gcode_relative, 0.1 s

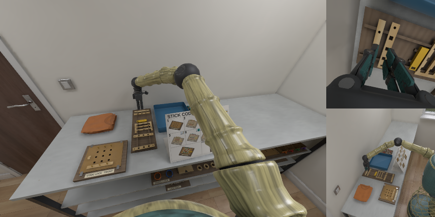R 967 -38 924, -1 1 -100, -100 8 1, 21. Base. Camera 135 -24 1502, 77 -21 -60, -27 -96 0

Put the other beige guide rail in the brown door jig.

G91 G1 X3.8 Y-2.4 Z-6.4
